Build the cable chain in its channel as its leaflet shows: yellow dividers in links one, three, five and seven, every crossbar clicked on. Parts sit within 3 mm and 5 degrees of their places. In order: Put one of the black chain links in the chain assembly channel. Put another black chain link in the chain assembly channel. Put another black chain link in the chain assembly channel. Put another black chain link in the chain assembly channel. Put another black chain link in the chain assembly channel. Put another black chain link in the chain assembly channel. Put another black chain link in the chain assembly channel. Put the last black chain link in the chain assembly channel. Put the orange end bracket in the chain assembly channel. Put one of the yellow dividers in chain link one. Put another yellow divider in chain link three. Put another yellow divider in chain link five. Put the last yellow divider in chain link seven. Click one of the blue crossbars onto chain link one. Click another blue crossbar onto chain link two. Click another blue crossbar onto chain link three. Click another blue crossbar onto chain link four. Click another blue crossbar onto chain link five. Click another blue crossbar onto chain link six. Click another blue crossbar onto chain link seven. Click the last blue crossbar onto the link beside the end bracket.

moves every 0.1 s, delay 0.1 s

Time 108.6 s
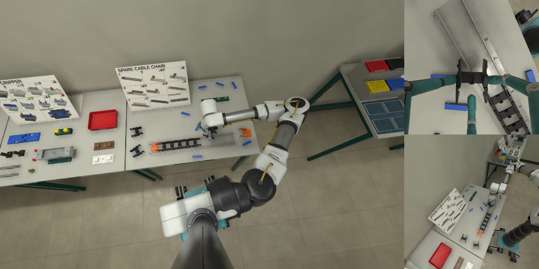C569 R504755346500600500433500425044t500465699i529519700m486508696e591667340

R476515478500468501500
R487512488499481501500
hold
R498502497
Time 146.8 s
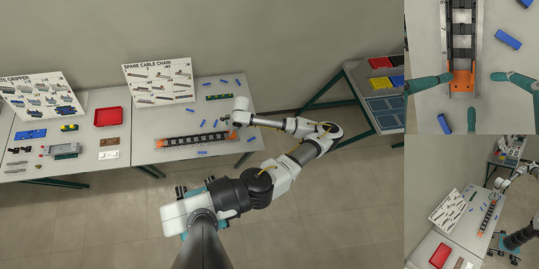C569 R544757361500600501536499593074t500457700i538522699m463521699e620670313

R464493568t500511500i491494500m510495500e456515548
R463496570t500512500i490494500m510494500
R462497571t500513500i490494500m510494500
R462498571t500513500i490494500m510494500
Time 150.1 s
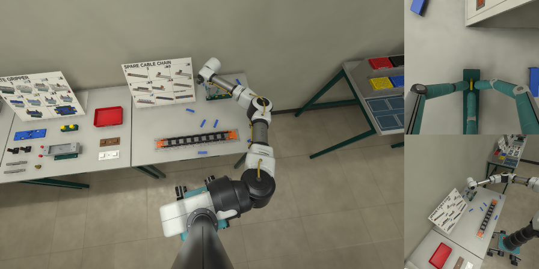C569 R513768423500600500536500593006t500491698i508504697m492504697e565682347

Rt500506498i492495497m508495497
Rt500507497i490494496m510494496
Rt500506498
Ri493496498m507497498
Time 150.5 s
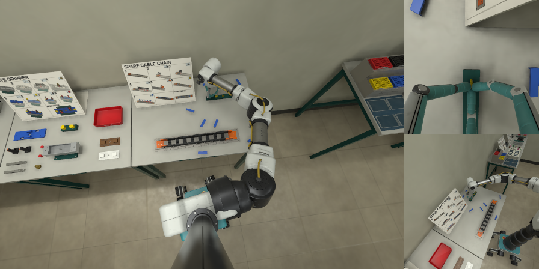C569 R513768423500600500536500593001t500492697i506503697m495503697e565682347

Rt500503499i496498499m503499499
Rt500502500
Ri496497499m503498499
Rt500503500m504498499
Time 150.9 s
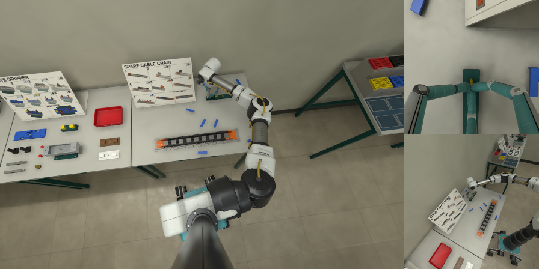C569 R513768423500600500536500593001t500492698i506504698m494503697e565682347

Rt500504499
R499497498i495496498m505497499
R499488498500498500500
R498476496500494500500
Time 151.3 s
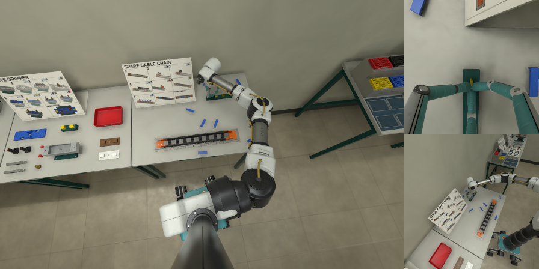C569 R513768423500600500536500593001t500493698i506504698m495503698e565682347

R489465485500479501500t500504499i495497498m505497498e511484502
R478460471500463501500t500505499i494497498m507496498e515483501
R464467455500448501500t500498502i501502502m499501502e515484500
R455478443499439500500t500502502i499500502m502499502
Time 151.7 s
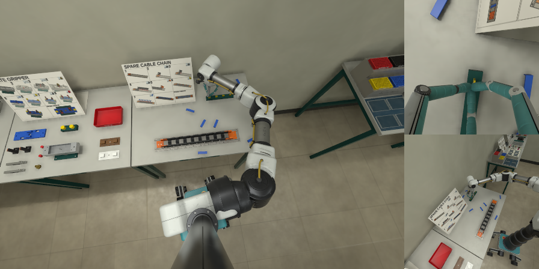C569 R509758418499600500513500599000t500494698i505502698m495503698e570677347

R449489436499435500500t500503501i498499501m503498501
R447495434499434500500t500502499i499500499m502499499
R447498432498434500500t500507497i492496497m509495496
R446499432498434500500t500511496i486493495m514492494
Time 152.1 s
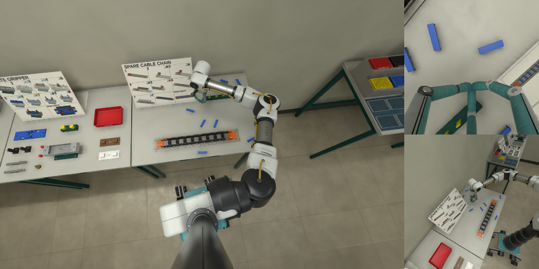C569 R494754399499600500446500584000t500494700i506503699m495503700e570676347

R446498432498434500500t500512496i486492495m515491494e478500506
R445499432498434500500i486492494e473498507
R446498432499434500500
R446499432499433500500
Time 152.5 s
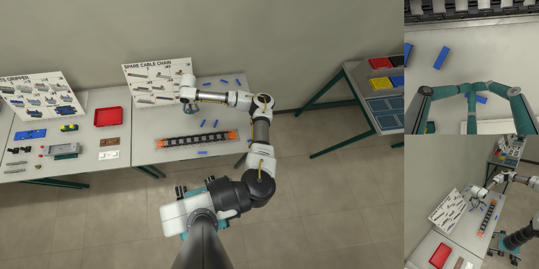C569 R477754378501600498404501528000t500495699i505503700m496503700e562676349

R446499432499433499500
R446499432499433499500
R446500432499434499500
R448502434499436499500e448498502
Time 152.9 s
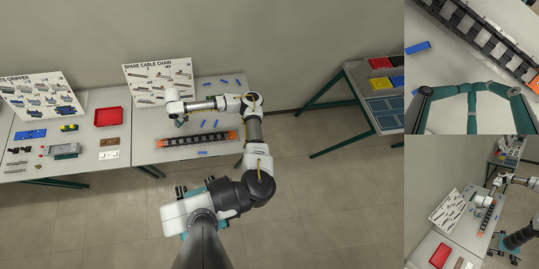C569 R461754357503600499410502457000t500495699i505503700m496503700e548677351

R455510441499442499500e452500499
R463518452500450499500
R476525469500466500500
R488527483
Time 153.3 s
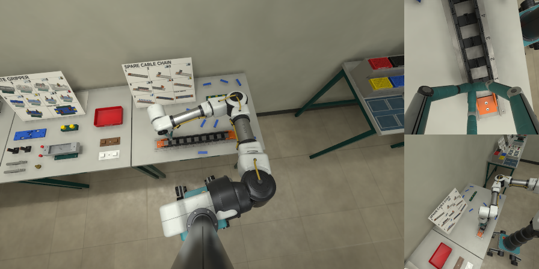C569 R448758340505600501452503412000t500495699i505503700m496503700e534678351

R496520493
R499511497
hold
hold
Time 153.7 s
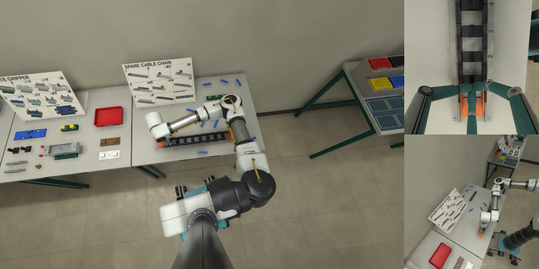C569 R446764337504600501461502408000t500495699i505503700m496503700e533680350

R499499499500500500500
hold
R500497499
R502488502
R506479508t500510496i487492494m514491493
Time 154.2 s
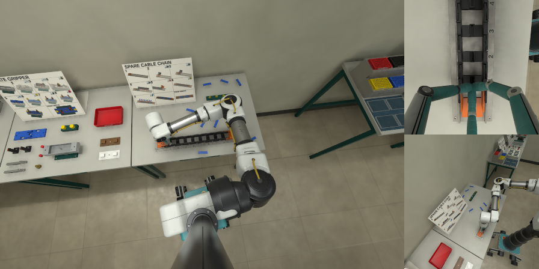C569 R446764338504600501461502408000t500495699i505503700m496503700e534680350

R518474523t500505497i492495496m508495495
R531476540t500496499i502501498m498500498
R543484555500500501500t500490500i508505500m491505500
R550491564t500490501i508505501m491505501
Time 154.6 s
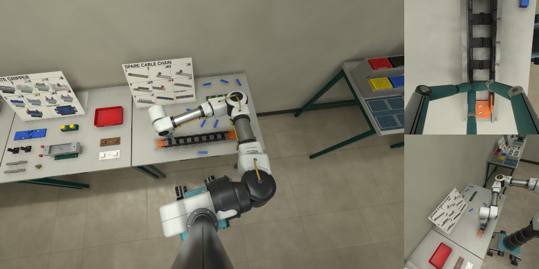C569 R454757348504600501461502408005t500490699i508504698m493504699e543675352

R553496567t500494501i506504501
R554498568
R553498568500500501500e542489497
R553498568e538489496
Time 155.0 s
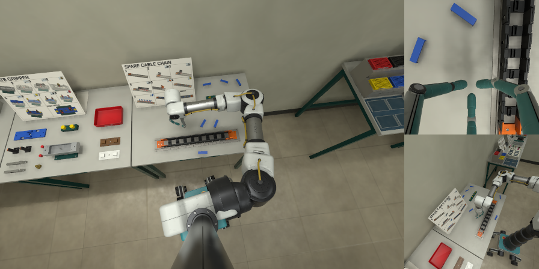C569 R470756369503600500462501408019t500484700i514508700m487508700e558672351

R553498568e532490496
R554498568e526492496
R554499568
R554498569500500501500
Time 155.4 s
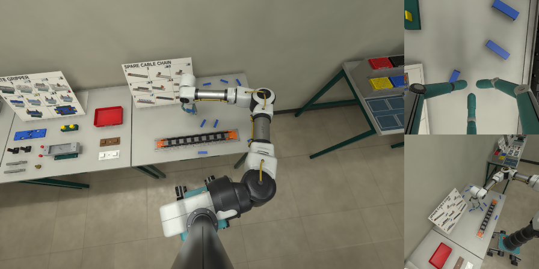C569 R487756391502600500462500408019t500484700i514508700m486508700e567669350

R553499569
R553500567
R549506561
R542511552501500500500
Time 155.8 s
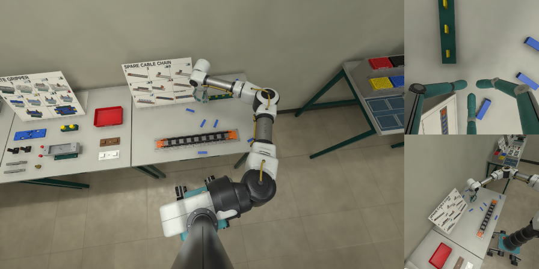C569 R503756413500600499462499408019t500484700i514508700m486508700e568669350

R529518537
R518522522e489508500
R508518510
R503509503
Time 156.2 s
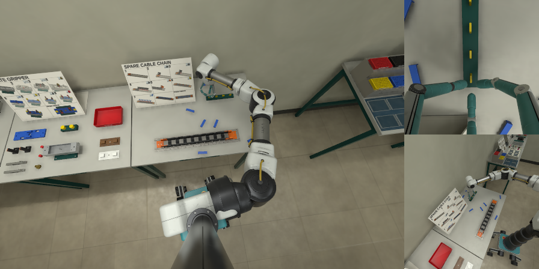C569 R511763422500600499462499408019t500484700i514508700m486508700e564671350

hold
R500499499501500500500
R500499498
hold
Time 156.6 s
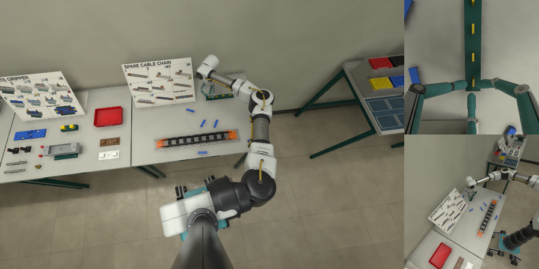C569 R511763423500600500462500408019t500484700i514508700m486508700e564671350

hold
R499499497
R499501496
R500504496
R500507496
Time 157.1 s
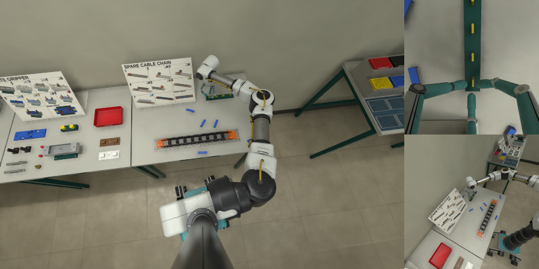C569 R511764423500600500462500408019t500484700i514508700m486508700e565672350

R500508497
R499509498
R499508498
R499506498
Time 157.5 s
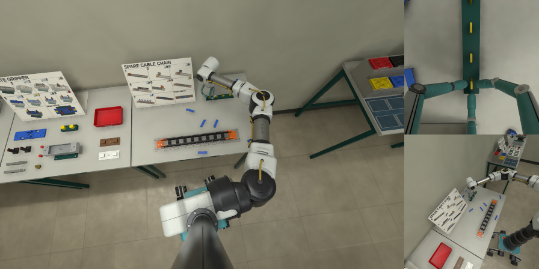C569 R511767422500600500462500408019t500484700i514508700m486508700e564673350

hold
hold
hold
Rt500502499i498499499m503499499
